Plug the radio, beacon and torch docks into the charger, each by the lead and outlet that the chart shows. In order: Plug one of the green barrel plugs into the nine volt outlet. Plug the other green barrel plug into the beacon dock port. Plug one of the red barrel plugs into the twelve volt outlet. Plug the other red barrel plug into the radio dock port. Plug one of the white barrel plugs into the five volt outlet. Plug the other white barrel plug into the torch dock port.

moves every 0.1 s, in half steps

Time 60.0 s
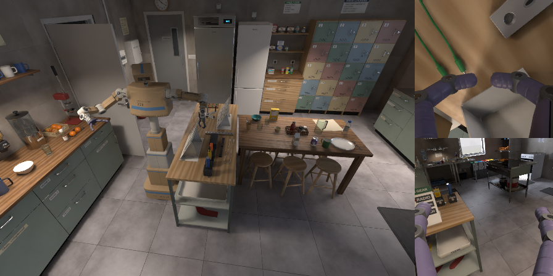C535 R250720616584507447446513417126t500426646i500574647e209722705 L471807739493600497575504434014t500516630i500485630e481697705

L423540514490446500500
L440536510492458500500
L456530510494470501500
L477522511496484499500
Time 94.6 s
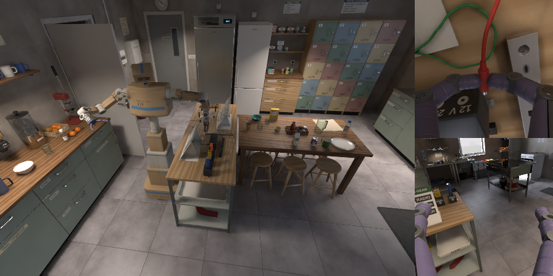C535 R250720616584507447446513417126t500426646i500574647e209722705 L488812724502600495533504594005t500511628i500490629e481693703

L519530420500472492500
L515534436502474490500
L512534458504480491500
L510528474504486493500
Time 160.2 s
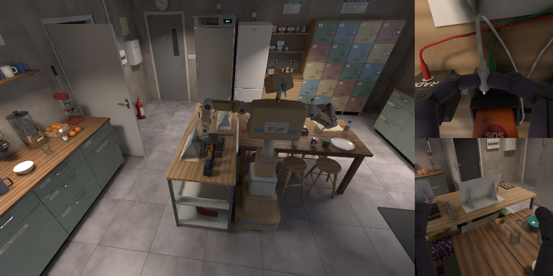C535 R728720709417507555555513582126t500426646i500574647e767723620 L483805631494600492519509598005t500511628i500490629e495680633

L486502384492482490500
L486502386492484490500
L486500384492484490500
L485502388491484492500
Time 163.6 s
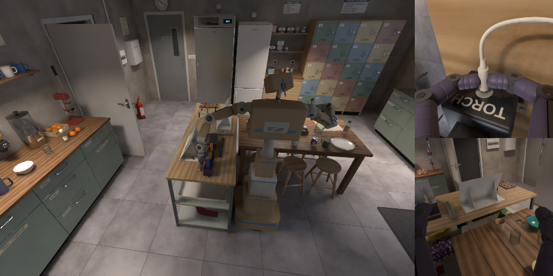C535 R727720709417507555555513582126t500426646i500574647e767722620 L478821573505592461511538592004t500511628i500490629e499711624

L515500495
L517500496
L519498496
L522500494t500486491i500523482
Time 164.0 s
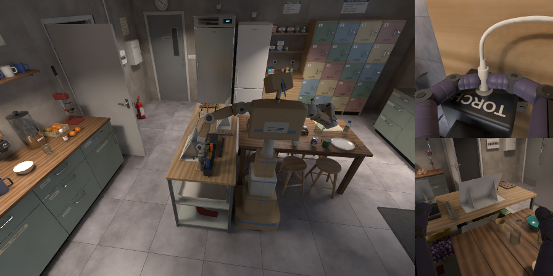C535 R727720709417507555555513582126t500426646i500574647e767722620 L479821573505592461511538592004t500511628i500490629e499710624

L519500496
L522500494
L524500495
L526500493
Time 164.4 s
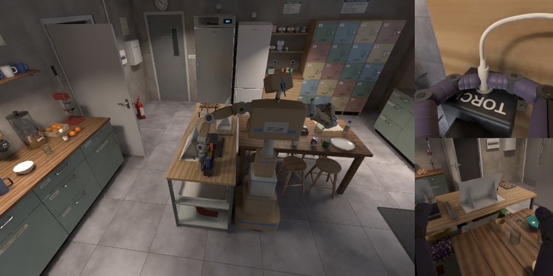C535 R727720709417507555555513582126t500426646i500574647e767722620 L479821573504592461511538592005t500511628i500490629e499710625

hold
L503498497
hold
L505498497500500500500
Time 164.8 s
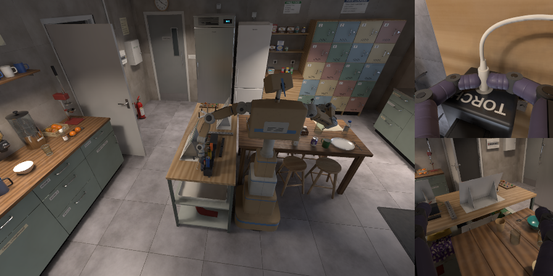C535 R728720709417507555555513582126t500426646i500574647e767722620 L479821573505592462511538592004t500511628i500490629e499710624

hold
hold
hold
L501500496
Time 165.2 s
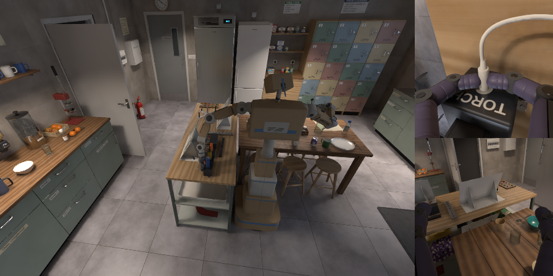C535 R727720709417507555555513582126t500426646i500574647e767722620 L479821573505592461511538592005t500511628i500490629e499710624

L498500498
hold
L498500498
hold
Lt500486490i500523483
Lt500489493i500518488
Lt500496498i500507497
Lt500501500i500499500
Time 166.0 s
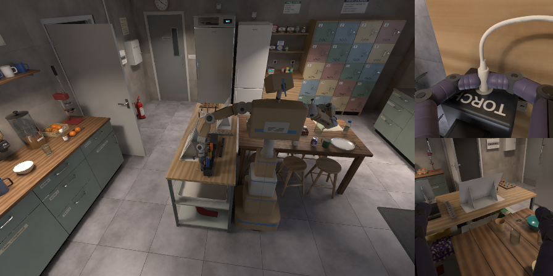C535 R728720709417507555555513582126t500426646i500574647e767722620 L479821573505592461511538592006t500511629i500489630e499711624

Lt500503500i500497500
Lt500503500
hold
L498498498
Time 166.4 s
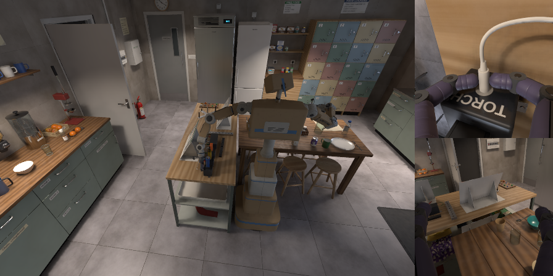C535 R728720709417507555555513582126t500426646i500574647e767722620 L479822573505592461511538592011t500514629i500486629e499711624

L498494500
L495488503502500500500
L490478506i500499500
L487468512502500500500t500501501i500499501
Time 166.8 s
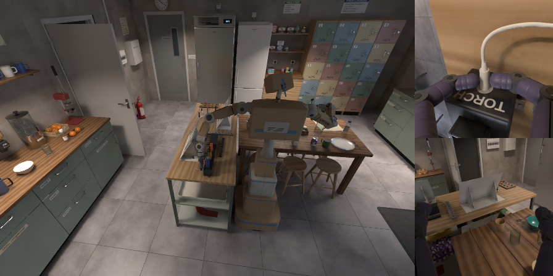C535 R728720709417507555555513582126t500426646i500574647e767722620 L478819574504592462511537592012t500515629i500486629e499709625

L490458518506500501500
L493446525510500502500i500499501
L500436531514500503500
L506430538516500503500
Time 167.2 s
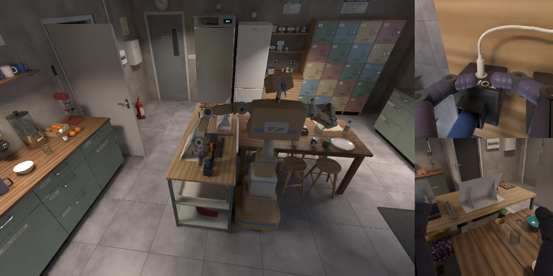C535 R727720709417507555555513582126t500426646i500574647e767722620 L476808580502595469511531595014t500516630i500485630e495697627

L513422546520502504500i500499500
L515416552522502505500
L518412557523502505500
L518414557523500505500
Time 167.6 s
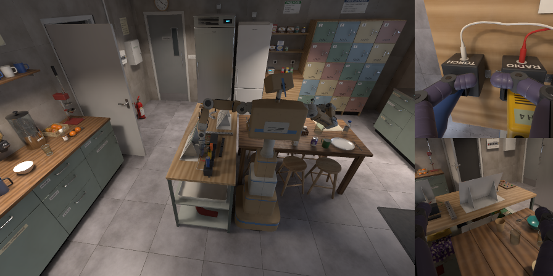C535 R728720709417507555555513582126t500426646i500574647e767722620 L479791592497599483511517598014t500516630i500485630e495677631

L518412557525500506500
L518414559526502504500
L519412562526502504500e528414504
L521414562523502505500e533414501
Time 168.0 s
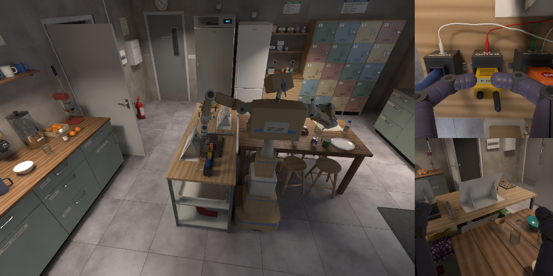C535 R728720709417507555555513582126t500426646i500574647e767722620 L482773606493600500512500599015t500516630i500484630e499659633

L522420558523500505500
L522426558523500505500
L523438552520502502500
L520450541516502501500
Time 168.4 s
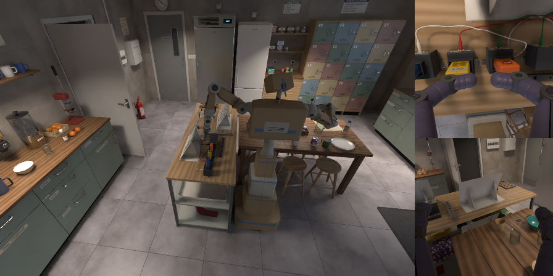C535 R728720709417507555555513582126t500426646i500574647e767722620 L487759618489598514513487598015t500516630i500484630e507644633

L514466528512500501500
L508478518508500502500
L505488507
hold
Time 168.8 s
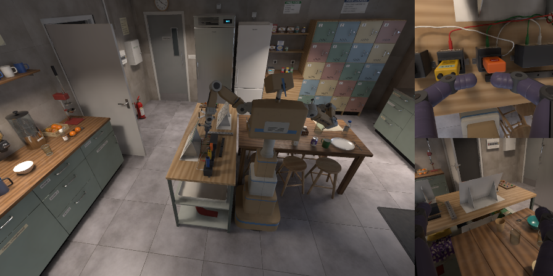C535 R728720709417507555555513582126t500426646i500574647e767722620 L489755621488598519513483598015t500516630i500484630e510640634

L500498498502500498500
hold
hold
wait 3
L501500496
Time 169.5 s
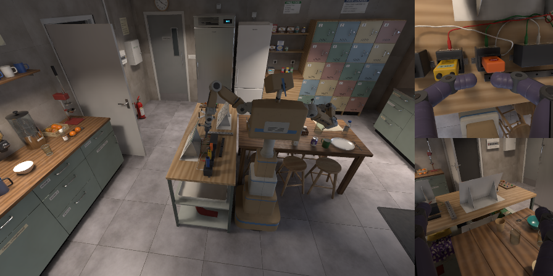C535 R728720709417507555555513582126t500426646i500574647e767722620 L489755622489597520513482597015t500516630i500484630e510640633

hold
hold
hold
hold
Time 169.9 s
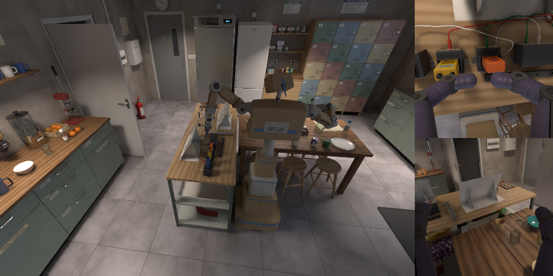C535 R728720709417507555555513582126t500426646i500574647e767722620 L489755621489597520513482597015t500516630i500484630e510640633

hold
hold
hold
hold
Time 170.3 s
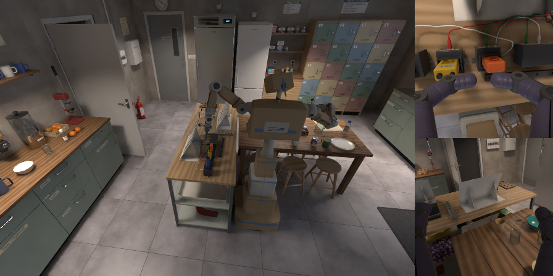C535 R728720709417507555555513582126t500426646i500574647e767722620 L489755621489597520513482598015t500516630i500484630e510640633

done
